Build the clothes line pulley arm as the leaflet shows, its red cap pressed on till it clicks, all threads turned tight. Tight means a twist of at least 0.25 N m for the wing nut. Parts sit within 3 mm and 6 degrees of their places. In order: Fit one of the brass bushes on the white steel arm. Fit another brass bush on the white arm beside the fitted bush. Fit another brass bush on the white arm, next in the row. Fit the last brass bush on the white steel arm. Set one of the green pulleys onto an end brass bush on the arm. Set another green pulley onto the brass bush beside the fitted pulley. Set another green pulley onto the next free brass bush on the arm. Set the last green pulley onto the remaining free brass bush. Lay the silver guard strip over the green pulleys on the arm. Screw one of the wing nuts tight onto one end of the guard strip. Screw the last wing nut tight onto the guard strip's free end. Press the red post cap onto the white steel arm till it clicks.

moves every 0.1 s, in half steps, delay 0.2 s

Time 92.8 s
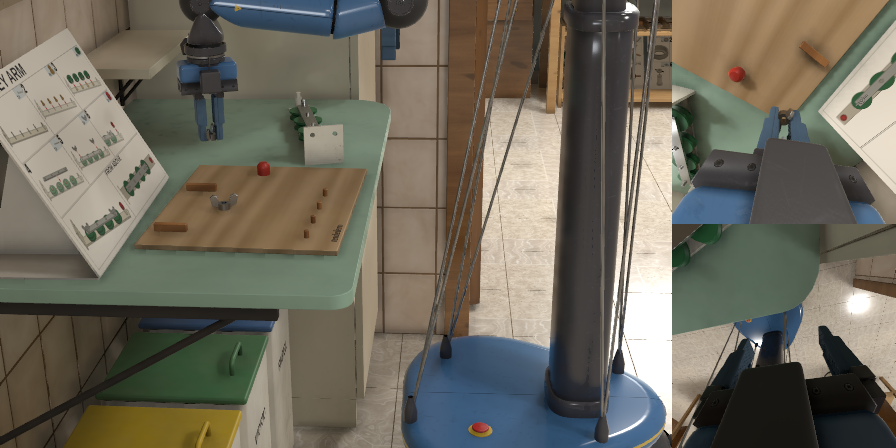C521 R527619793500600500514500599094e605578801 L449628692499600500403499474017e529575691

L604498577
L606502575500498498500
L604506575500496498500
L598514571
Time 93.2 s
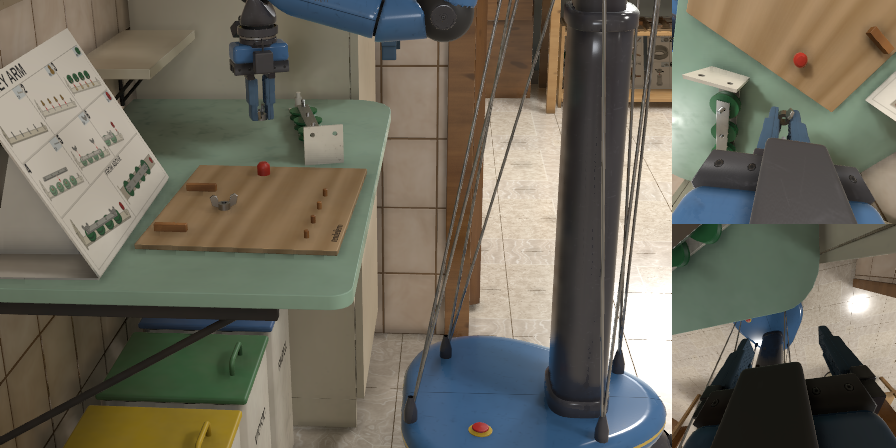C521 R527619793500600500514500599094e605578801 L471626709499600500404499473017e549581694

L584526560
L556536538
L526540518
L508528506
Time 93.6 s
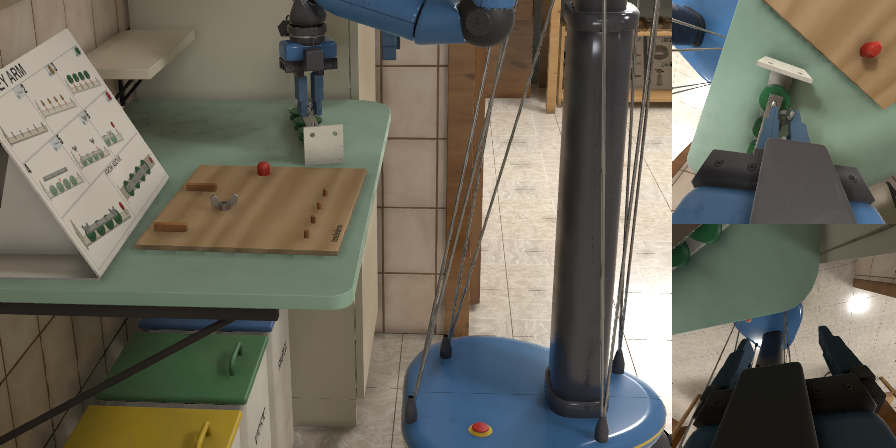C521 R527619793500600500514500599094e605578801 L489631721500600499404500472017e562582692

hold
hold
hold
hold
